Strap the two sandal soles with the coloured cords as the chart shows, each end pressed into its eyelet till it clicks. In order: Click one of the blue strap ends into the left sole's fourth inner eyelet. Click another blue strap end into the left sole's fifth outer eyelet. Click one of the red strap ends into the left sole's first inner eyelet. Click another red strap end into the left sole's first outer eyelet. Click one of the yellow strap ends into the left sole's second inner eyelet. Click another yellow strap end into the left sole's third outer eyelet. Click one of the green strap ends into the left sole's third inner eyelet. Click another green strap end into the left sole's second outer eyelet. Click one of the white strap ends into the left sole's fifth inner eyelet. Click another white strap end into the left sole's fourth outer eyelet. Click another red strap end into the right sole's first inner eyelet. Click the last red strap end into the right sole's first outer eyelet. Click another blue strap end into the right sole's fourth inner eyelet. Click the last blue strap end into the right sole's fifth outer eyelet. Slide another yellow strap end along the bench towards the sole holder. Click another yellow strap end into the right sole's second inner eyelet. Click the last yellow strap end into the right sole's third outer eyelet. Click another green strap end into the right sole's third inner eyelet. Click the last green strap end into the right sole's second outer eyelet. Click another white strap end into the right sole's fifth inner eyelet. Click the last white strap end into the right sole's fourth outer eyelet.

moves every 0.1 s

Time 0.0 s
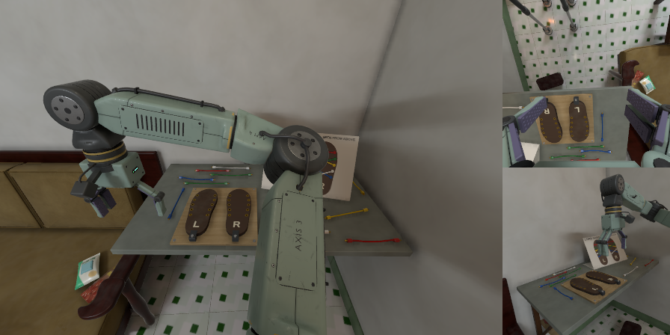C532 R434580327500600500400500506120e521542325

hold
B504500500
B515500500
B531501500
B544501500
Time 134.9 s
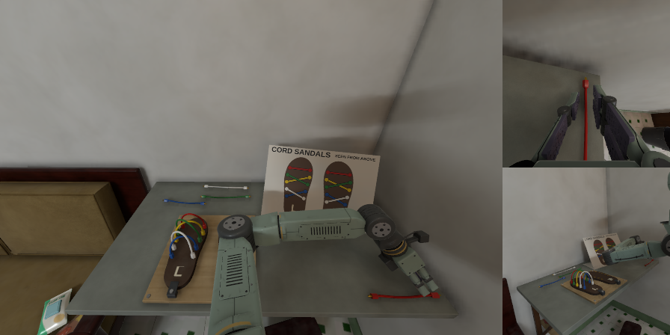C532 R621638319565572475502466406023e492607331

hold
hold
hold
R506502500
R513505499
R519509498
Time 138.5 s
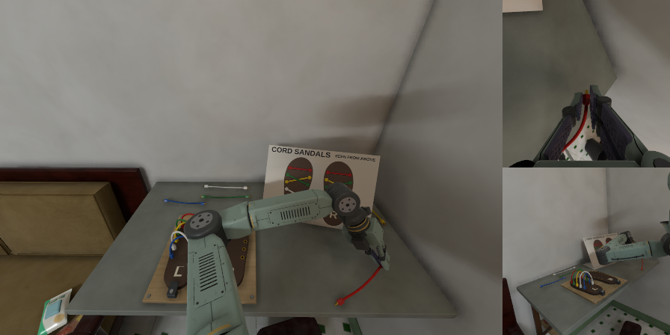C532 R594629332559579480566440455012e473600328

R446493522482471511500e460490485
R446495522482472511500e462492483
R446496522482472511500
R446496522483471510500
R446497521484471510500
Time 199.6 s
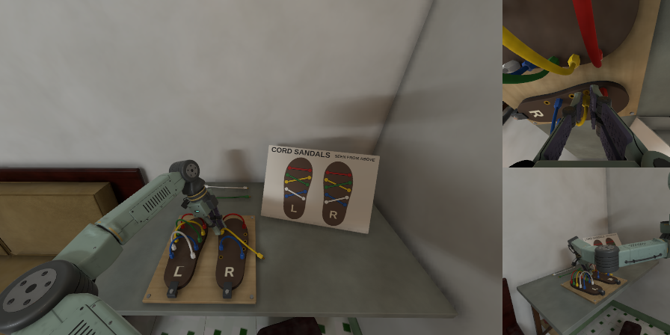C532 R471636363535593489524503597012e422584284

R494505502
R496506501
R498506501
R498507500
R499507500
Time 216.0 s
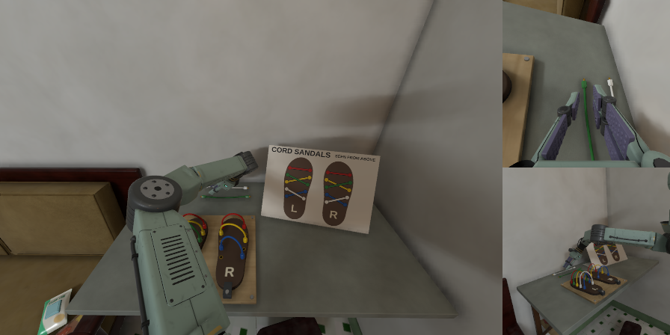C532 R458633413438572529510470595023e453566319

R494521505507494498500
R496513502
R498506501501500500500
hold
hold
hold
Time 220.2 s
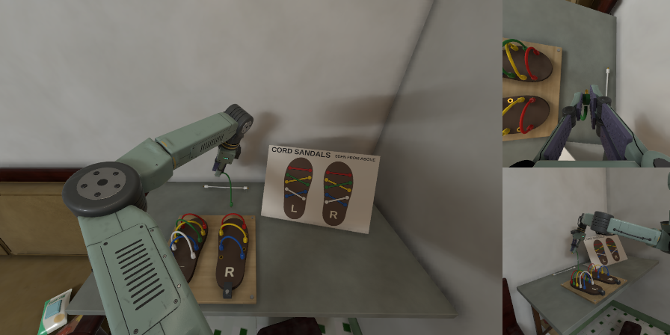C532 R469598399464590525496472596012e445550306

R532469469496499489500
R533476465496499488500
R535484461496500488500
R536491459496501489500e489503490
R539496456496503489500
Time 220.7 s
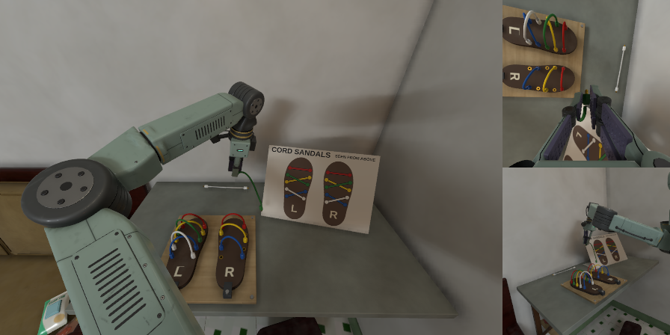C532 R487585381483596520492478597012e441546300

R539499454496503489500
R539500453495503488500
R539500453495504488500
R538503455496504489500
R538507455496504489500
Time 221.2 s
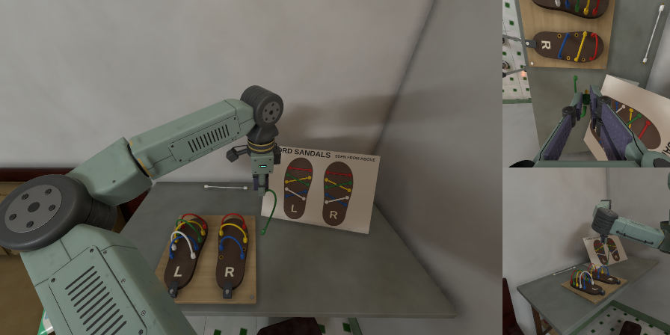C532 R511585354505599514495486599012e436549296

R536512457496503488500e492519500
R535517458496503488500
R531521462496503488500
R526525466496502488500
R515527476496501489500
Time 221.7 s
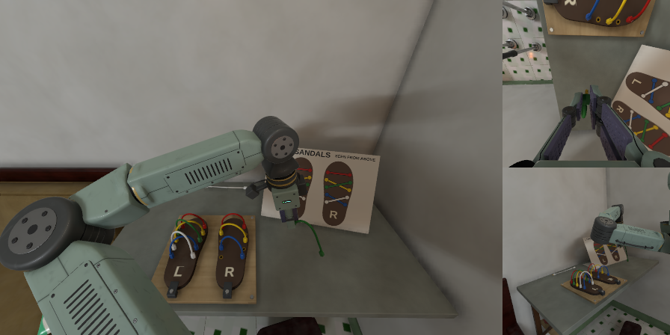C532 R528594333526596508498492600012e431559295

R504528485497501490500
R492526494498500493500
R482521502499498497500e487526484
R472517511499497500500
R463515518498497500500
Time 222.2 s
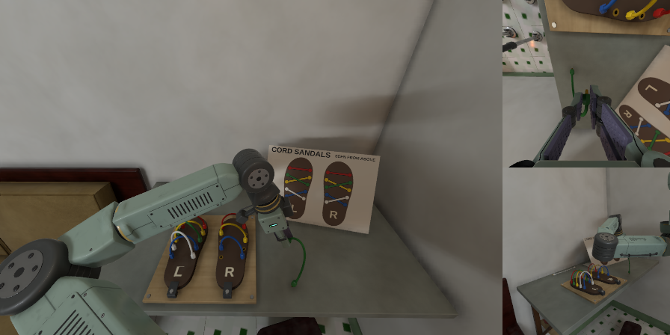C532 R522607331535593506495496600012e423574286

R458514522498497500500
R456515523499497501500
R457516523499496501500
R457517522499496500500
R457520522499496500500e496516487
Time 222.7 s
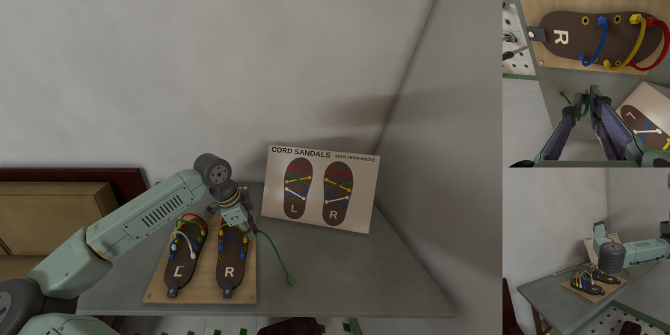C532 R498616343536593505489499599012e418582275

R459521521499496501500e497517490
R464522518500497501500e499512493
R468522516500498501500
R473521514
R479519511
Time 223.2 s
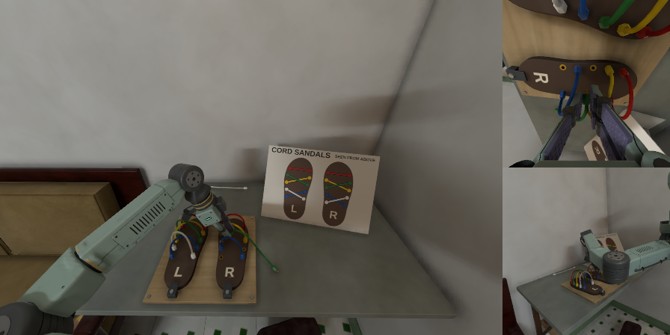C532 R481627352535593505485500599012e417590271

R485515507
R490511504
R494507502
R497505501
hold
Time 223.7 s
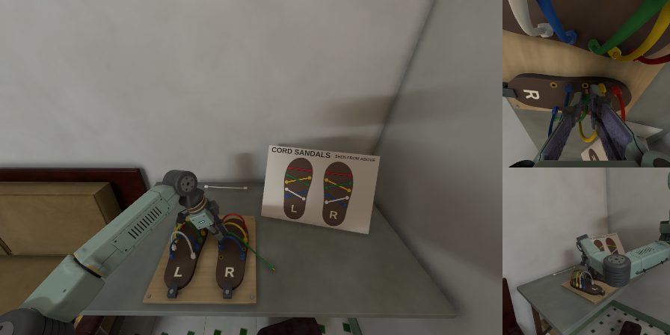C532 R474634355535594505485500599012e417592270

hold
hold
R501501500499500500500
R501503499498500499500
R500505499498500499500
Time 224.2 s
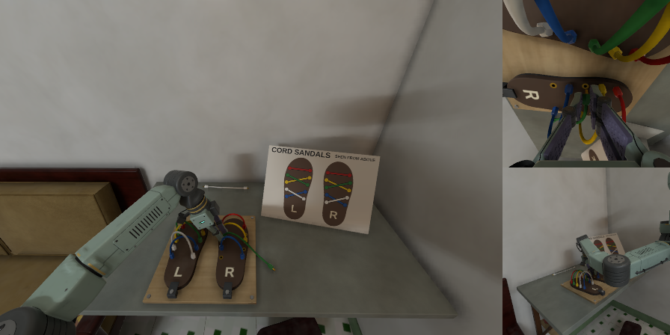C532 R474634355535594505485501599012e417593270

R500505499
R500504500
R500504500
R499504500
R497505500
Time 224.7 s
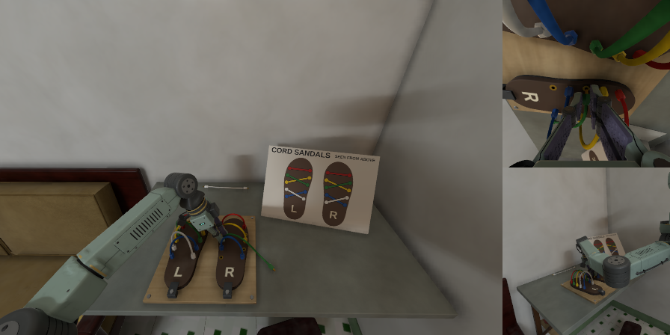C532 R474636354536593504485502599012e418594270

R495505499
R495503499
R493502500
R492502500
R492503499
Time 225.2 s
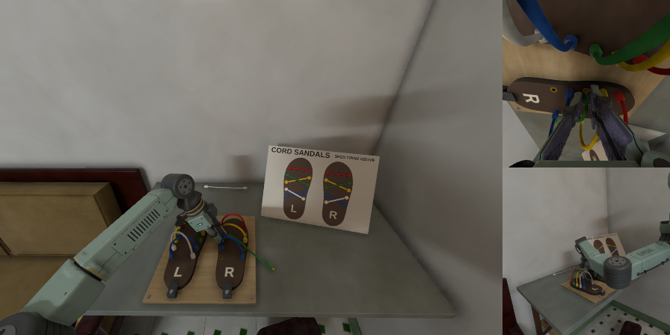C532 R473636354537593504485502599012e417594269

R492503499
R494504499
R495505500
R497506500
R498506500
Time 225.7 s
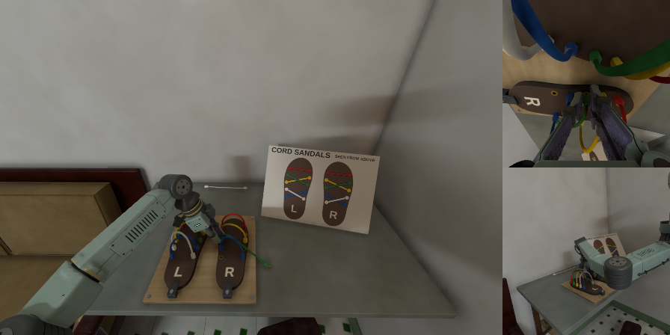C532 R471637354537593504485502599012e417594268

R499507500
R499507500
R499509500
R499510500
hold
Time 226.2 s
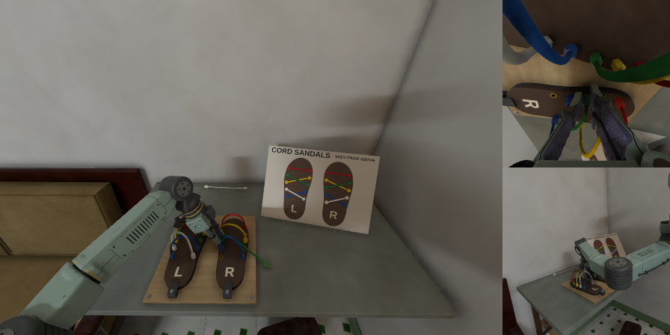C532 R471638354536593504485502599012e417595268

hold
R500504501
R500502501
R501500501
R501498502500500501510
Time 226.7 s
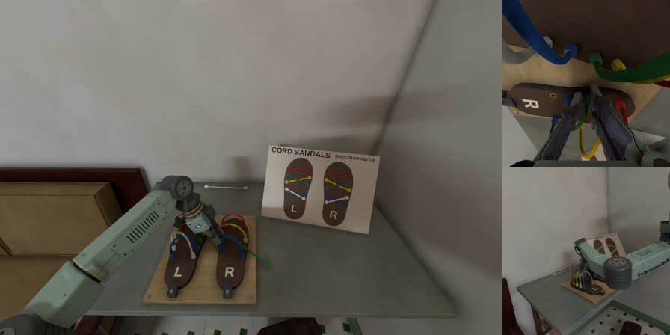C532 R471638354536593503485503599012e417594269

R501498502500500501508
hold
hold
R500499500
R498497500
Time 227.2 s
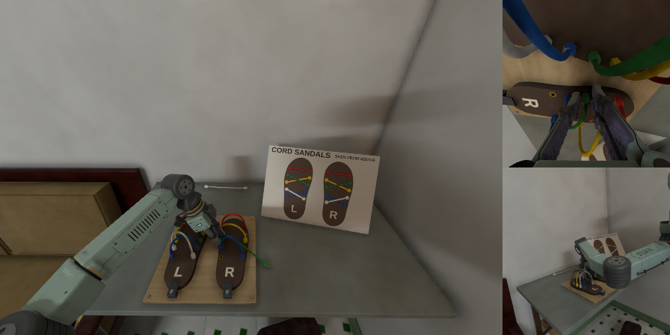C532 R472638354535594503485503599020e417594269

R494493499
R489487499
R486482498501501500503
R489479498503511500500e499495499
R495479498505523501500
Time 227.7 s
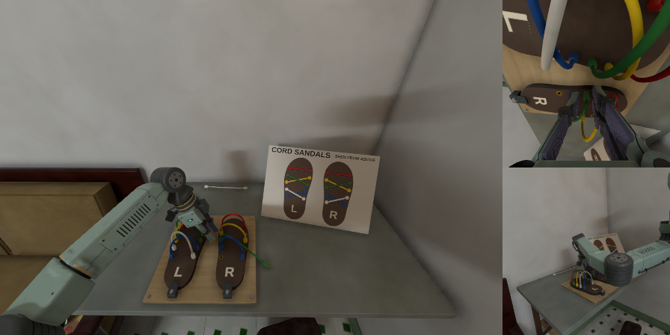C532 R466630353535594503491500600023e417590268

R502481498507530501500
R507483498507533501500
R509484499508535500500
R510486499508535500500e504488514
R512489498507534499500e503484511
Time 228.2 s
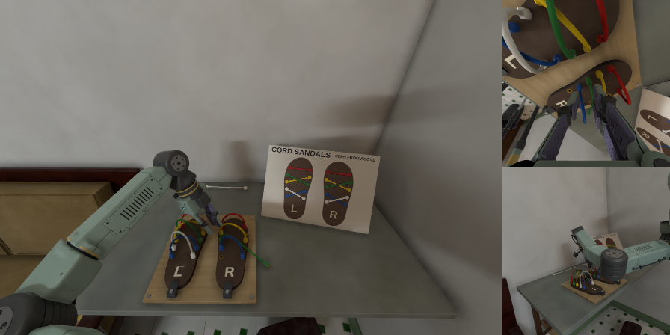C532 R470620352533594495550487585023e418586274

R513491497507535498500e504488512
R516495497507535498500e504488510
R517499497507534497500e504492510
R518501496507534496500e504492510
R519500496507534496500e505491511
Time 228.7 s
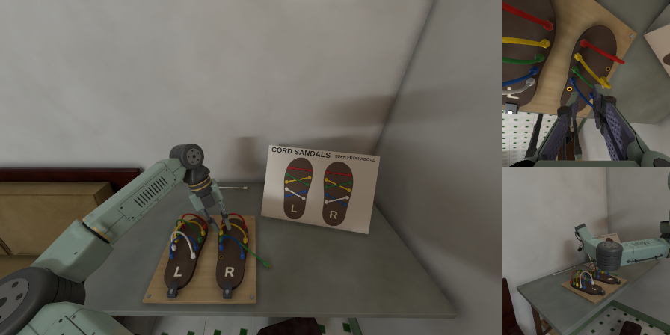C532 R478618351531594486590475535023e420580280

R519500496507535495500e506497513
R518501496506535494500e506498513
R518500496506534494500e506495512
R518500496506533494500e507496513
R518500497506533493500e507493512
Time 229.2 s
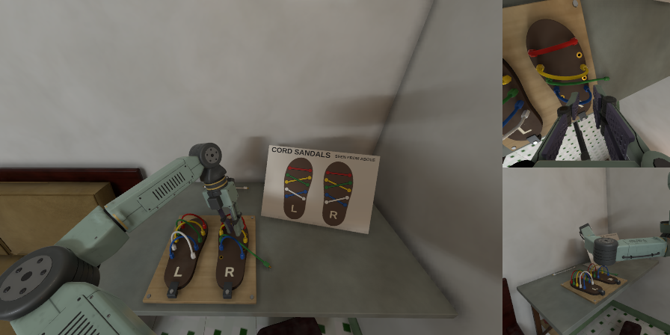C532 R489618349529593478589465470023e424577287

R518500497506534492500e508497514
R518500496506534491500e508496513
R519501496505534491500e508498513
R518502496505534490500e508502513
R516505497505534489500e508499512
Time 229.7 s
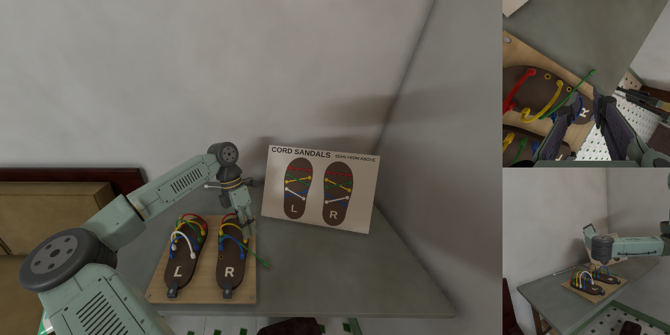C532 R498618347527591470546460421023e428576294

R513510497505533489500e508505512
R512512498505532489500e508511512
R511515498505533488500e507507510
R510516498504531488500e506507509
R509518497503524491500
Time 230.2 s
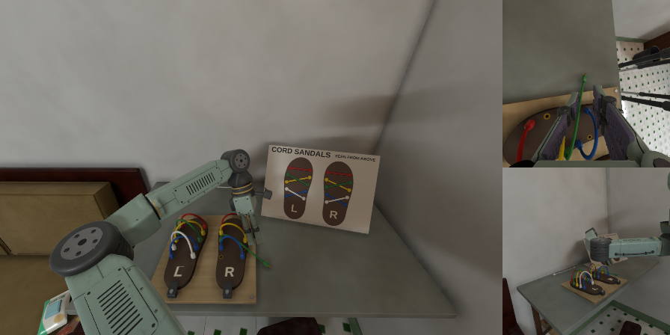C532 R505625346525589462483465408023e432580300

R507519496502515494500
R504516497501507497500
R502511498501502499500
R501506499
hold
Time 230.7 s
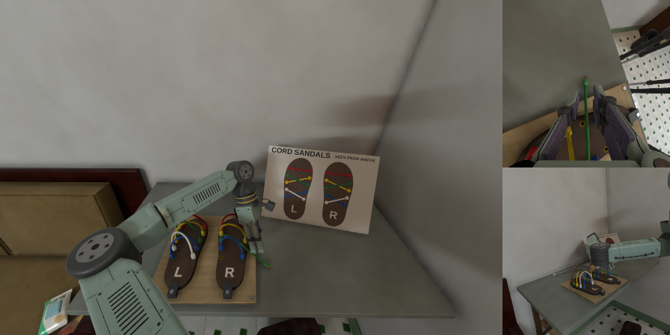C532 R507633344524588460468469411023e433585301

hold
R503505497499500499500
R507512495499500498500
R510518492499500498500
R512521491499500498500
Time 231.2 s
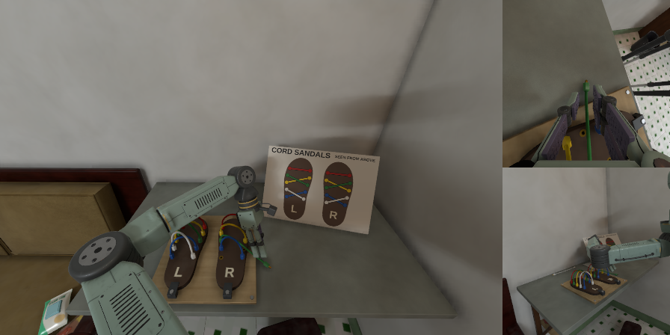C532 R510638342526587459467468411023e433589301

R511518491499500498500
R509514492
R505508495
R503505497
hold
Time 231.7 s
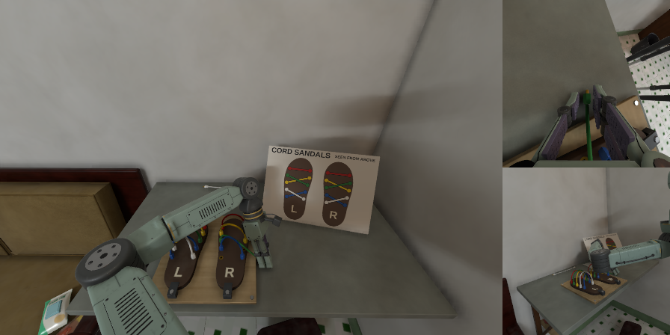C532 R514644339528586458467468411023e433593301

hold
R500500500500500500477
hold
hold
hold
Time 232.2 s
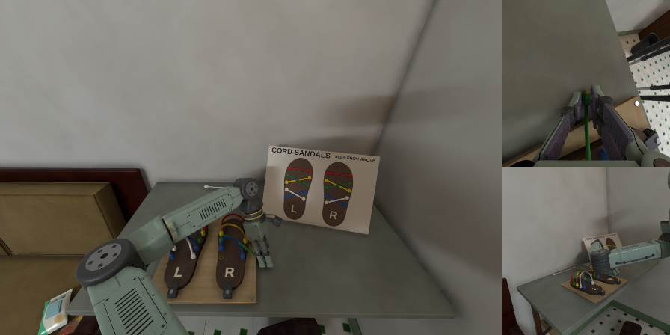C532 R514645339528586458467468411013e433593301

hold
hold
hold
hold
hold
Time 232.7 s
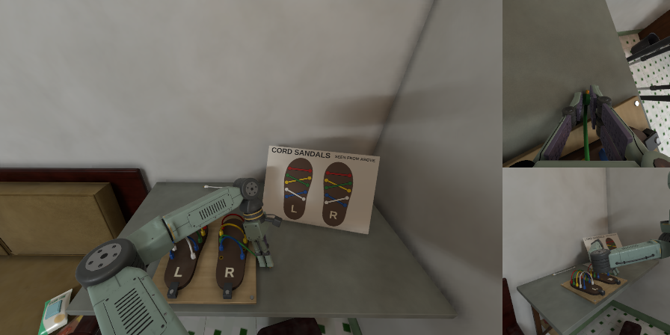C532 R514645339528586458467468411012e433593301

hold
R499495501
R497489502500500501500
R494480506502498506500
R492470510503495511500
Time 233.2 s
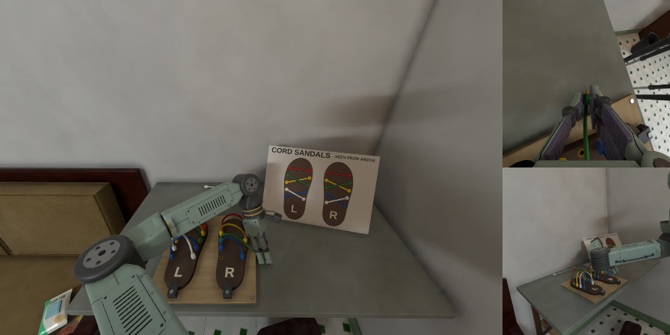C532 R513641339527587459468468411012e433589301

R491463513505492515500
R490461517507490519500
R490467522508490520500
R490474528509489520500e521452512
R490487534510489519500e525458513
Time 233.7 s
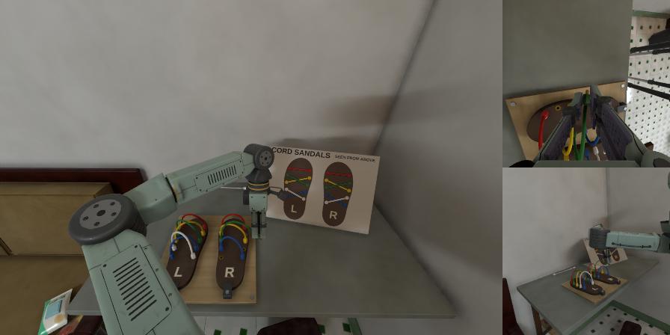C532 R507621351500596473496473404012e440565307

R489498536511489519500e524474514
R487510529511489519500e520483512
R485521517512490517500e512491507
R485526507511492514500
R486527500508494510500
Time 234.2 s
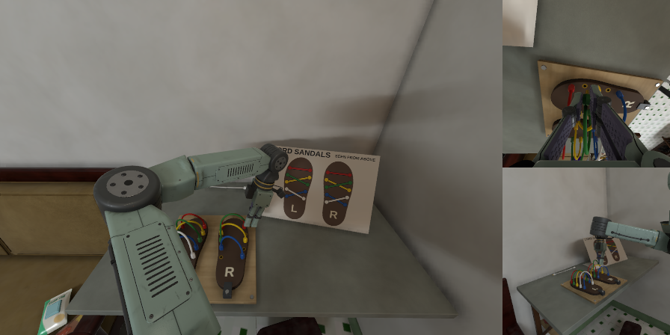C532 R500627363471595489521495402012e449556312

R491520497504497505500
R495512498
R499505499
hold
hold
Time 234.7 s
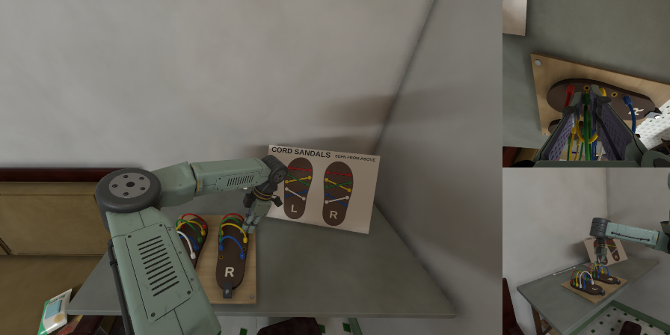C532 R497633362467594492524500403012e448557312

hold
R499501500502500501500
R498503499504500501500
R498504499505500501500
R499504499
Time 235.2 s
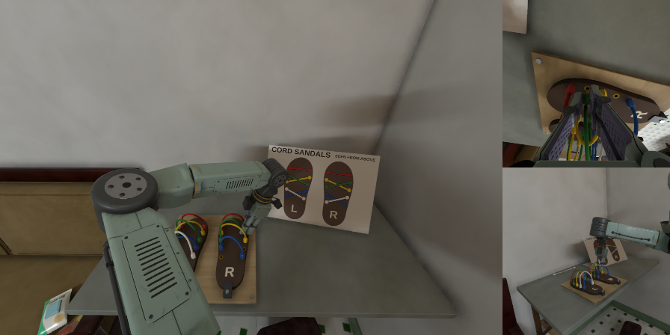C532 R497634362466594497524505403012e447557311

R500504500501500500500
R500505500
R500505500
R503503500
R505503501
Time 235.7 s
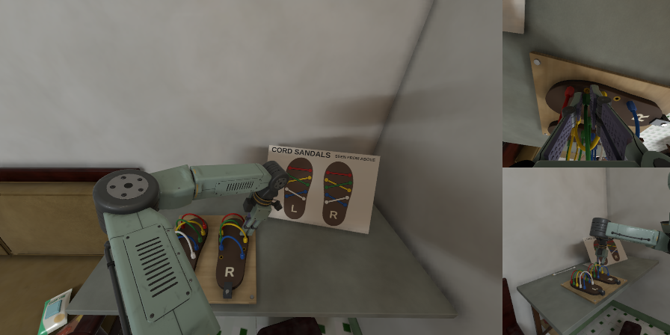C532 R497636362466594497524506403012e447558312

R506503501
R507503502
R508503502
R508503502
R506504502
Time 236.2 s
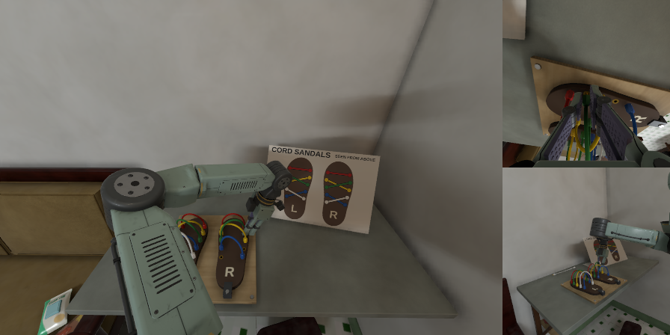C532 R499636362465594497524506403012e449558314

R504505502
R502506501
R501507501
R501507501
R501508501
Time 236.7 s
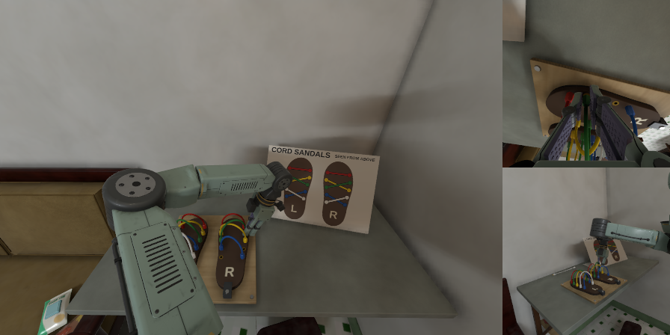C532 R499637363465594497524506403012e449558314

R501509501
R501510501
hold
hold
R501504501
R501502501
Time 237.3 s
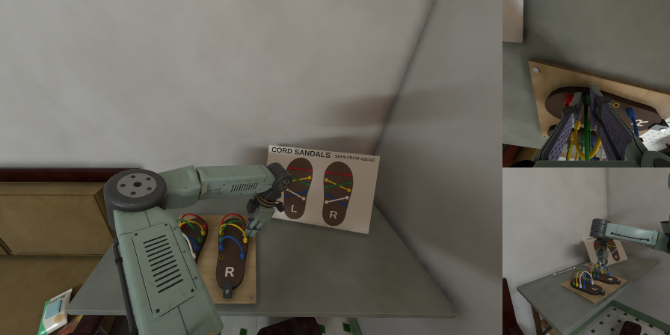C532 R499638363465594497524506403012e449559314

R501500501
R501498501501500499510
R501498501501500499508
hold
hold
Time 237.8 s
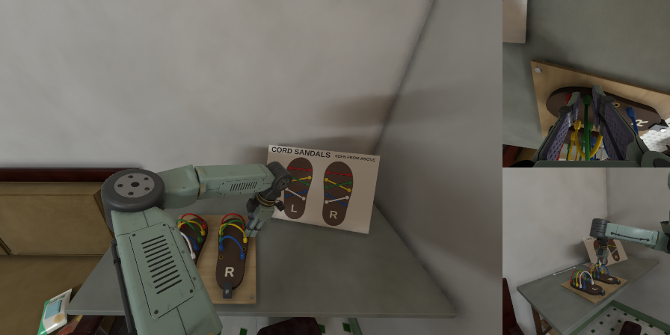C532 R500637363466594497524506403020e449558313

R501500500
R503497501
R506493501
R510486503
R512481506501498501503
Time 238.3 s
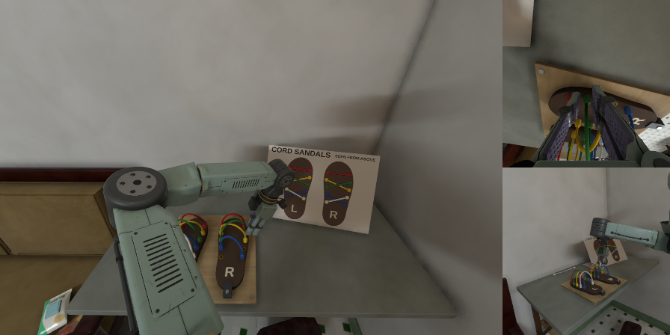C532 R502634363466594498524506403020e450557314

R507480513506489502500
R498484518511479503500
R489489523514473503500
R483494527517470503500
R480498529518469503500
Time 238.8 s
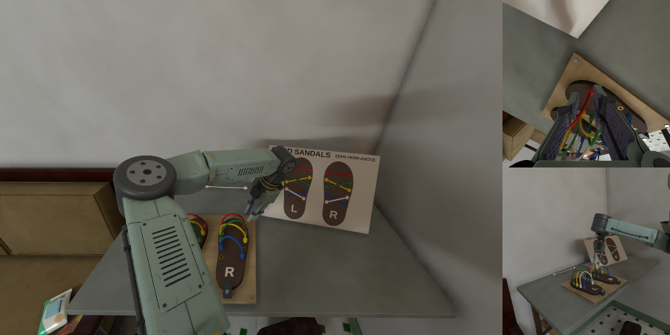C532 R500627374462592503557526422023e455552316

R479500529519469502500
R479501530519470502500
R479501529519470501500
R480501528520471501500
R480500529521471500500
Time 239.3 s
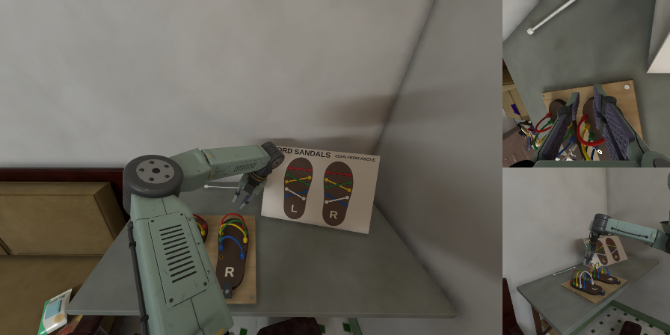C532 R488627390455588510586547480023e457553317

R480500529521471500500
R479501529521471499500
R480501529522472499500
R479501529522472498500
R480501529522473497500
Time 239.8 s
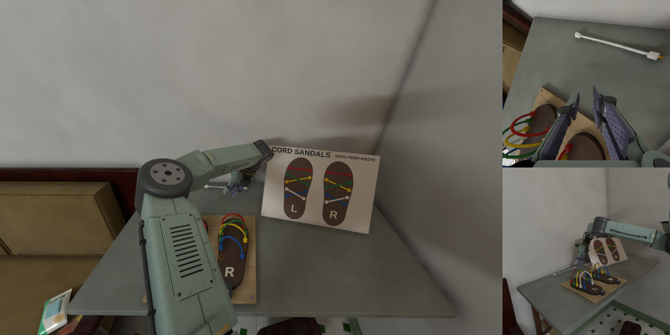C532 R477627405448584518580540545023e460557321

R480501529523473497500
R480500529523474497500
R480501529524474497500
R479501529525474496500
R481503528524475495500
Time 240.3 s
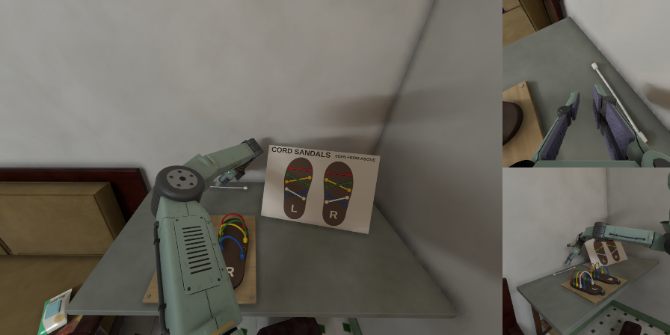C532 R465627421442578525545505589023e464564325

R481507527525475495500
R483514524525476495500
R485519520520482495500
R489521514513489497500
R492517508507494499500
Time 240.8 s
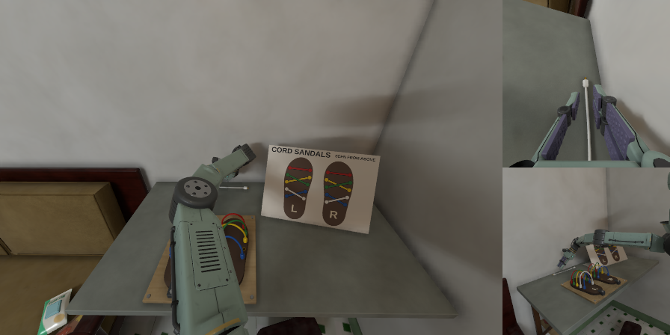C532 R456635433438572530508468594023e469574329

R496513504
hold
R500502500
hold
hold
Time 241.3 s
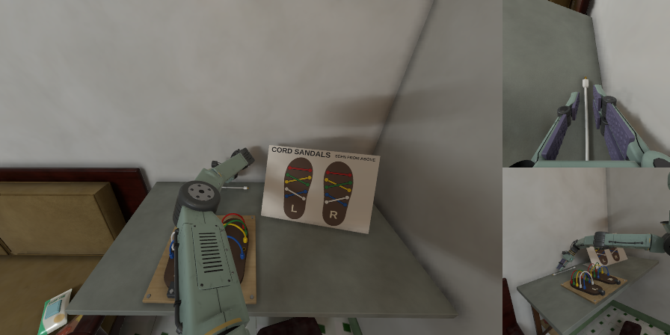C532 R455638434438572531507466594023e470577329

R494503502
R487505503500499500500
R482509505
R481511506500499499500
R484511505
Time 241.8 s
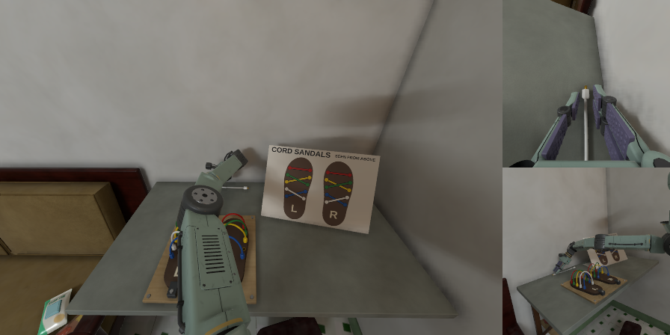C532 R447642436438573529505466594023e471580330

R491509504
R495506503
R497504502
R498502501
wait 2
R499501500500500500477
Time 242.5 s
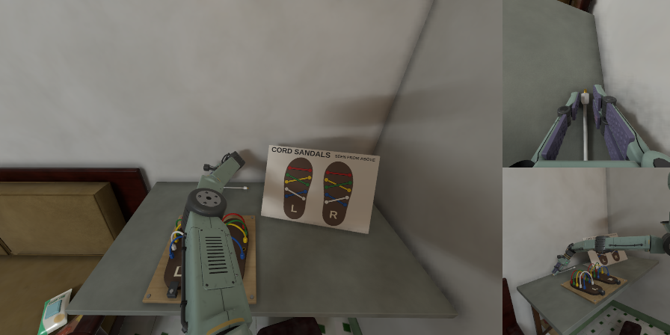C532 R445644437438572530505466594023e473583331

hold
hold
hold
hold
hold
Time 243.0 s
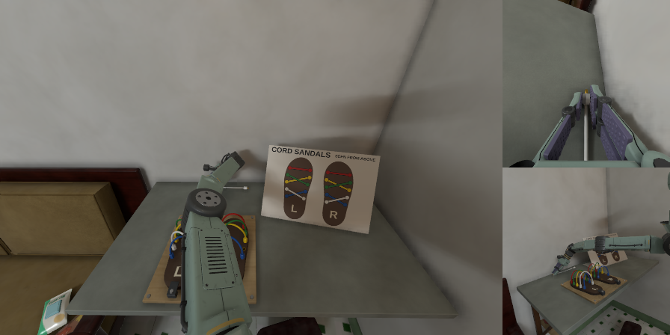C532 R445645437438572530505466594013e473583330

hold
hold
hold
hold
R501498500
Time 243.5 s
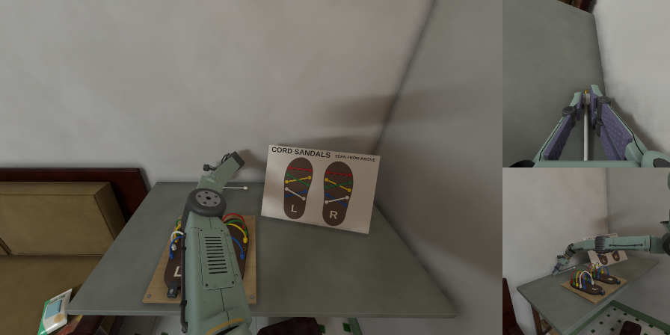C532 R445645437438572530505466594012e473583330

R501494499
R503488496
R505482492
R507475488500500496500
R508468483500499492500
